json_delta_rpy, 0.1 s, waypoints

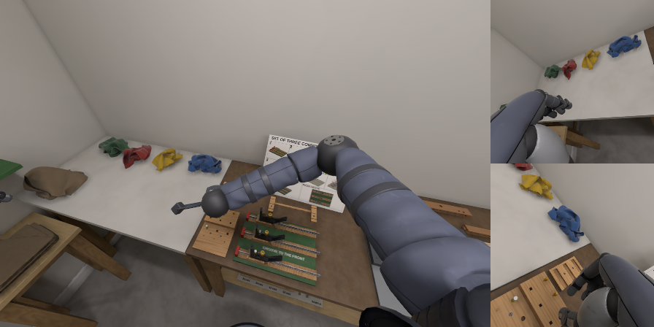R 522 -1 180, 6 0 -100, 100 -4 6, 9, tips 15 30 124, 15 64 126, 6 43 74, -10 41 66, -22 39 59. L 372 371 479, 0 0 -100, -100 0 0, 96, tips 15 12 123, 21 -106 124, 4 -106 125, -13 -107 122, -28 -104 102. Base. Camera 131 -20 745, 71 -18 -68, -24 -97 0

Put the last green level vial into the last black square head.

{"right": {"position": {"x": 28.5, "y": 40.0, "z": -87.9}, "rotation": {"roll": 0.2, "pitch": -0.3, "yaw": 9.8}, "grip": 0.10, "thumb": {"thumb_x": 0.1, "thumb_y": -0.8, "thumb_z": 0.0}, "index": {"index_x": -0.2, "index_y": 0.6, "index_z": 0.0}, "middle": {"middle_x": -0.1, "middle_y": 0.0, "middle_z": -0.5}, "ring": {"ring_x": 0.0, "ring_y": 0.1, "ring_z": -0.8}, "little": {"little_x": 0.0, "little_y": 0.3, "little_z": 0.3}}, "left": {"position": {"x": 0.0, "y": -0.1, "z": -0.3}}}
